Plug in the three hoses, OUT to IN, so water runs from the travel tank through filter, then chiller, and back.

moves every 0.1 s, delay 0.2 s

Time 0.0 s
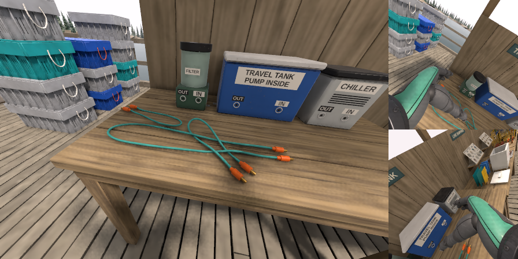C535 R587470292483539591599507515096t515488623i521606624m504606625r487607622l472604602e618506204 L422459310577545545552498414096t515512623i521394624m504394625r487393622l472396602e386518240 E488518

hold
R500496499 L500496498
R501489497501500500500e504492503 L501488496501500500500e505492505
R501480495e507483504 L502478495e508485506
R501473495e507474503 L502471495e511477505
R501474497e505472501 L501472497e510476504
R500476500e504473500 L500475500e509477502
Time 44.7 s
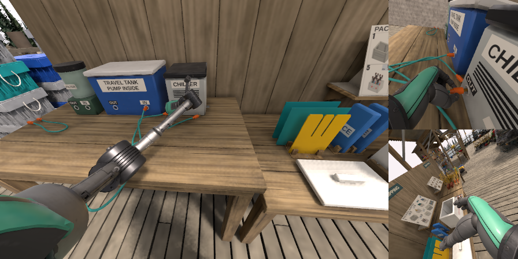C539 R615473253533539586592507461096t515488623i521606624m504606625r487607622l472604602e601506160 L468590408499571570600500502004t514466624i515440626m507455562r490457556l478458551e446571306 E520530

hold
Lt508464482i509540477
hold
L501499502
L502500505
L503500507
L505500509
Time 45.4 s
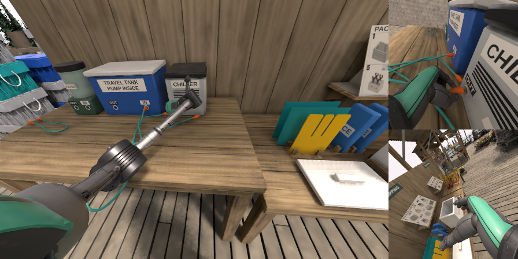C539 R615473253533539586592507461096t515488623i521606624m504606625r487607622l472604602e601506160 L468590408499571570600500502004t513466624i515440626m507455562r490457556l478458551e447571307 E520530

L505500509
hold
hold
L502500502t509469486i508538480
L500500500500500500500t504485496i503519494
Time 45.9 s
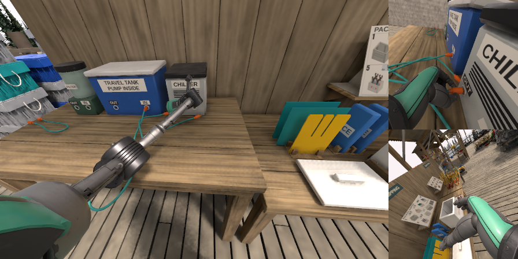C538 R615473253534539586592507461096t515488623i521606624m504606625r487607622l472604602e602506161 L468590411498572570600500502003t512465623i515439626m507455562r490457556l478458551e450569308 E520530

L500500500t499500500i500499500
L500501498501501500500t500501500
L499502495505504500500t500501499i500499499
L498504491508506499500t501502499i500500499e473516491
L498505490509508499500t500504500i499498500e471516489
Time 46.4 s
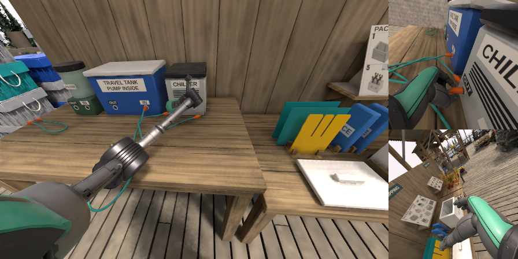C539 R615473253533539586592507461096t515488623i521606624m504606625r487607622l472604602e601506160 L468589410499571570600500502006t511466624i515435627m507455562r490457556l478458551e448570307 E520530

L499504491508507500500t502504501i500498500m500501505r500502504l500500503
L499502494505504500500t502503501i500499499m500501504r500501503l500501503
L499501497502502500500t503502501i501501499m500501508r500502508l501502506
L500500500i500502499m500500505l500501504
Lm500500503r500501506l500500503
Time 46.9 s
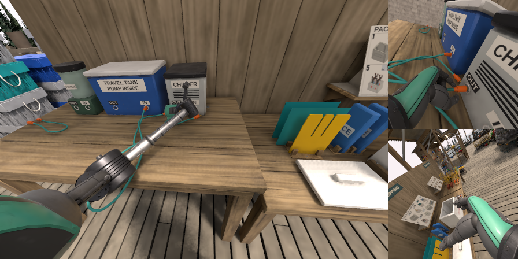C539 R615473253533539586592507461096t515488623i521606624m504606625r487607622l472604602e601506160 L468591407506562578600500492011t512470624i515433626m507456565r490459557l478459552e437577302 E520530

Lm500500502r500500506l500500502
L498500500t500495500i500504500m500500504r500499504l501501503
L497500501r500499502
L496500501i500504500r500499500
L497500501t500496500i500499500
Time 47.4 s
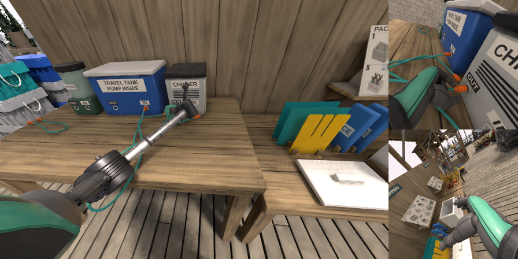C539 R615474253533539586592507461096t515488623i521606624m504606625r487607622l472604602e601506160 L468591406507561579600500491010t515471624i515435625m507456572r490461567l479460559e437577302 E520530

Lt501496500
Lt501496500
Lt501494498i501509498m500500499r500500499l500500499
Lm500500498r500500498l500500498
L500500501t500494498i501509498m500500497r500500497
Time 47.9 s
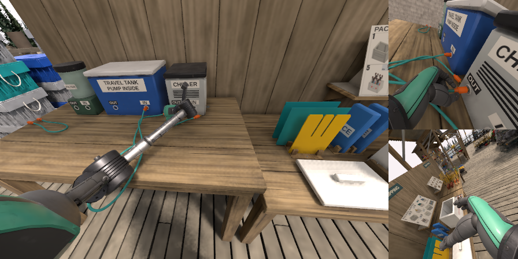C539 R615474253533539586592507461096t515488623i521606624m504606625r487607622l472604602e601506160 L467591407507561579600500491003t515465625i515436625m507456574r490460567l479461560e436577302 E520530

L501499502t501493498i501507498l500499498
L502499503t501492497i501508497m500500498r500500497l500499498
L504498504t501490497i501509497m500500498
L505498506t502489497i502510497r499499498l500500499
L506498507t502489496i502512496m500500498l500500499
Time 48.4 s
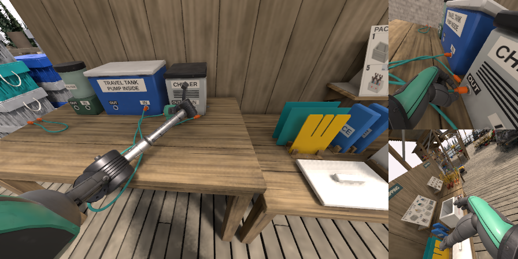C538 R615474253533539586592507461096t515488623i521606624m504606625r487607622l472604602e601506161 L467591407507562579600500491000t514464624i516441625m507456571r491460564l479460557e437577303 E520530

L507499509t503488496i502513496r500499498
L508499511t504487496i503515495
L508498513t504492497i502512496l501500499
L509499514t504497499i501508498
L509500515m500501501r500501501l501500500
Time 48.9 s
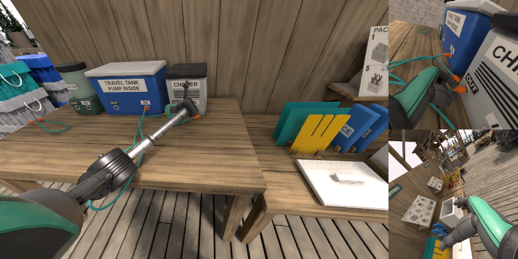C538 R615473253534539586592507461096t515488623i521606624m504606625r487607622l472604602e602507161 L468590409506562578600500492000t512461623i515439625m507456569r490458561l478460556e440576304 E520530

hold
hold
hold
L509502513m499500501r500500501l500500501
L510502513
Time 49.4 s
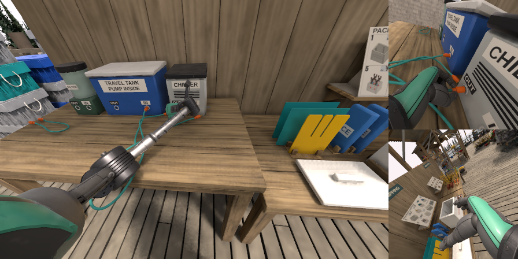C538 R615473253534538586592507461096t515488623i521606624m504606625r487607622l472604602e602507162 L469590410505562578600500493000t512461623i515438625m507457570r490459562l479460555e442575306 E520530

L509504511
L509505507
Lt501496499i502515496
Lt501494499i503516496m500500499r500500499
Li503518495
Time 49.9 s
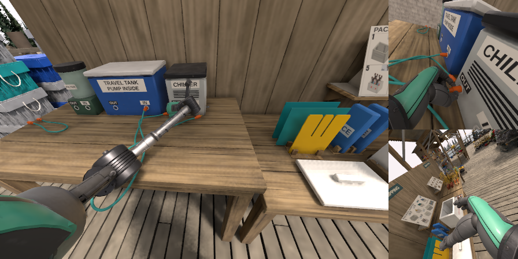C538 R615473253533539586592507461096t515488623i521606624m504606625r487607622l472604602e602506161 L470590411506561579600500493001t515461623i515433627m506457571r490459563l479460556e443574305 E520530

L507504502t501493498i503519495l500500499
Lt501492497i503520494m500500499
L506503501t501491497i503521494r500500499
L504502500500501500500t501490496i503522493m500500498
L502501499500500500500t501489496i503523493l500500499
L501500497t501488495i503524492r499499499
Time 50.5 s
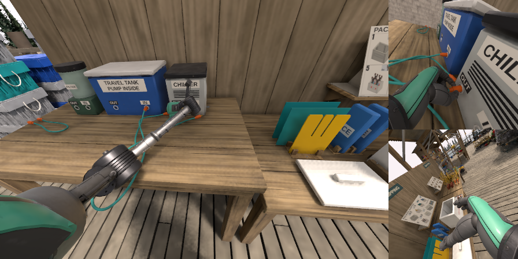C538 R615473253533539586592507461096t515488623i521606624m504606625r487607622l472604602e602506161 L470589411506561579600500492000t516460623i515433627m506456569r490459561l479460555e443574305 E520530

L500500497t501486495i504525492
L501500497t501485494i504525491m500500499r500499499
Lt501483493i504526490r500500499l501499499
Lt501481492i504527489m500499499
hold
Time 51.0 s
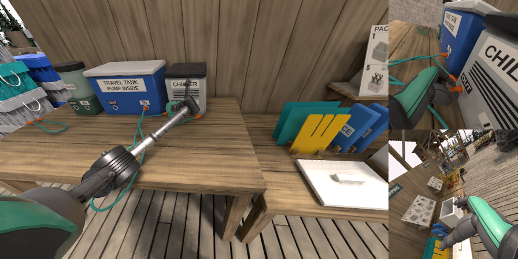C539 R615473253533539586592507461096t515488623i521606624m504606625r487607622l472604602e601506160 L469589411506561579600500493000t516461624i515436626m506456567r490458560l478460554e442574304 E520530

Li505528489m500500499r500500499
Lt500488495i502521493m500500501r500500501l500500501
Lt499502499i500507497m500502504r500502503l501502503
Lt498511501i499498499m500500503r500503504l501502504
Lt498513501i500496499m500500502r500502504
Lt499511501m500500502r500500502l500500503
Lt500505500i500498499m500500502r500500502l500500503
Lt500501500m500500502r500499501l500500502
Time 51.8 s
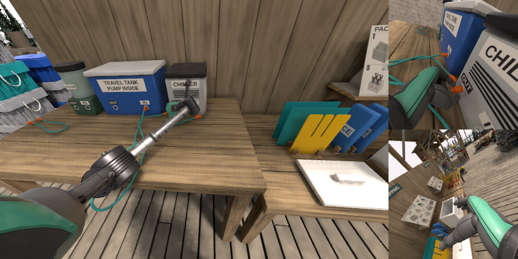C539 R615473253533539586592507461096t515488623i521606624m504606625r487607622l472604602e601506160 L469589410506561579600500492013t515472624i515432626m506456570r490461564l479461557e442575304 E520530

Lm500500502r500499501
Li500501500m500500502r500499501
L500499498m500500502
L500498497i499502501
L499496495
L499492492i500503500
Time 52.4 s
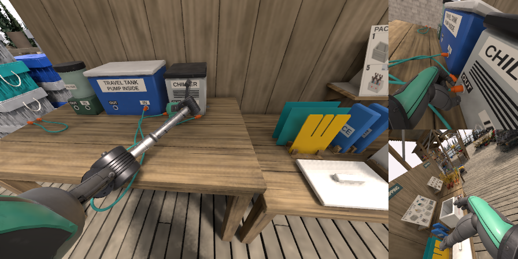C539 R615474253533539586592507461096t515488623i521606624m504606625r487607622l472604602e601506160 L470589410506561579600500492016t515475624i515430625m506457573r490460566l479461560e441575304 E520530

L499486487
L498480480i500501500
L497475475e483500498
L497474473
L497476474
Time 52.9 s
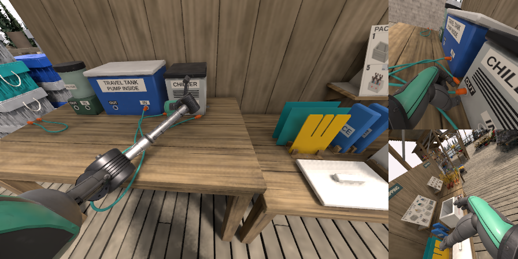C539 R615474253533539586592507461096t515488623i521606624m504606625r487607622l472604602e601506160 L469583403506561579600500492015t515475624i515432626m506457574r490460566l479461560e438576303 E520530

L498482480
L499487486
L499493493
hold
hold
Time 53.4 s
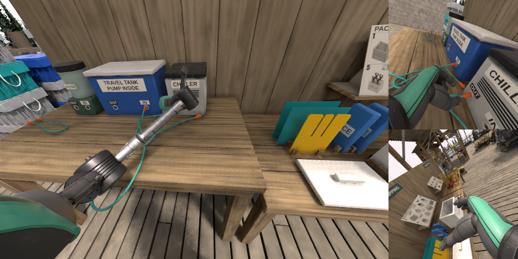C539 R615473253533539586592507461096t515488623i521606624m504606625r487607622l472604602e601506160 L468573393506561579600500492015t515475624i515432626m506457574r490460566l479461560e432576302 E520530

hold
B499501501
B497505502
B495512505
B491519508
B488525511
